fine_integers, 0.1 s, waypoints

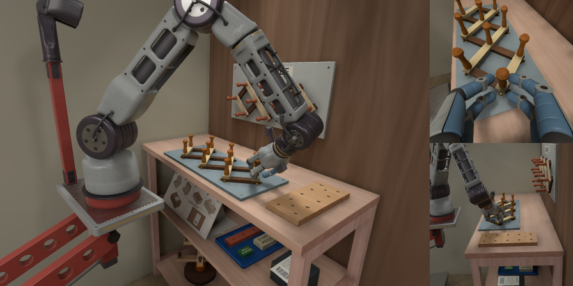R 657 -282 66, 29 65 -70, 91 -41 1, 21, tips 19 -19 146, 18 19 146, -18 18 146, -18 -18 146. Base. Camera 18 -700 371, 69 67 -28, 70 -71 2
65735,-28153,6627,-21453,-13983,-9110,2135,1861,-1855,14636,1842,1880,14648,-1842,1792,14626,-1842,-1795,14632,0,0,0

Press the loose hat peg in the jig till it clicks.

65020,-30459,7039,-22519,-14648,-7617,2115,1862,-1798,14632,1842,1894,14636,-1842,1813,14614,-1842,-1694,14589,-27,5,-1
